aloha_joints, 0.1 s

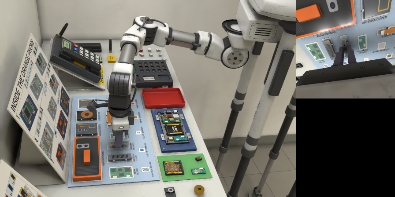R joints 1 101 -92 91 -80 88 76, 635 388 33, 0 0 -100, 22 -98 0, 13. Torso joints 579. Base. Camera 538 1168 777, 1 -81 -58, -100 -7 7
[0.021, 1.755, -1.608, 1.584, -1.388, 1.528, 1.335, 0.12, 0.579, 0.000, 0.000, 0.000]

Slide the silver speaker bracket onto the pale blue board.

[0.023, 1.750, -1.613, 1.588, -1.393, 1.523, 1.335, 0.09, 0.579, 0.000, 0.000, 0.000]
